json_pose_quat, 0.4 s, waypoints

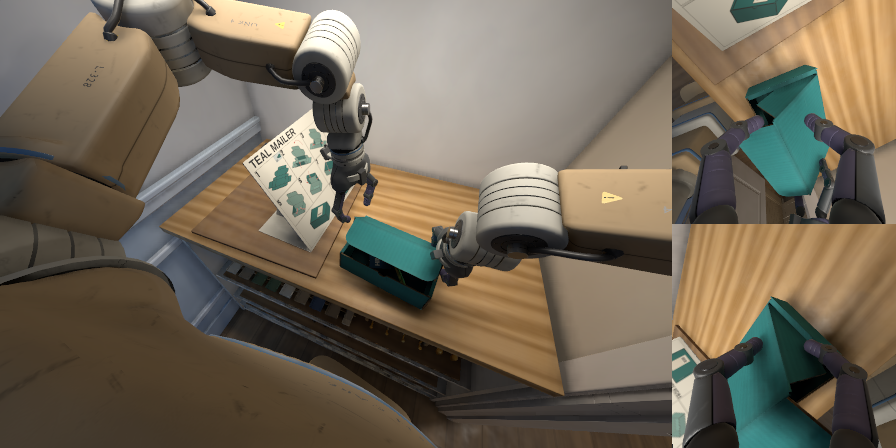R 445 -14 128, 47 7 -88, -69 -59 -42, 48, tips 0 -33 146, 0 32 147. L 425 194 193, 15 -12 -98, 94 -29 18, 47, tips 0 32 146, 0 -32 147. Base. Head 32 49. Camera 87 43 568, 55 34 -76, 52 -85 0
{"right": {"position": [0.445, -0.014, 0.128], "rotation": [0.139, -0.868, 0.431, -0.203], "gripper": 0.048, "thumb": [0.000, -0.033, 0.146], "index": [0.000, 0.032, 0.147]}, "left": {"position": [0.425, 0.194, 0.193], "rotation": [0.092, 0.801, 0.591, 0.027], "gripper": 0.047, "thumb": [0.000, 0.032, 0.146], "index": [0.000, -0.032, 0.147]}, "base": [0.000, 0.000, 0.000], "head": [0.552, 0.858]}

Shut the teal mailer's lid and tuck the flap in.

{"right": {"position": [0.445, -0.014, 0.127], "rotation": [0.139, -0.868, 0.431, -0.202], "gripper": 0.046, "thumb": [0.000, -0.030, 0.147], "index": [0.000, 0.032, 0.146]}, "left": {"position": [0.408, 0.148, 0.192], "rotation": [0.023, 0.709, 0.700, -0.082], "thumb": [0.000, 0.033, 0.146], "index": [0.000, -0.031, 0.146]}, "head": [0.550, 0.857]}
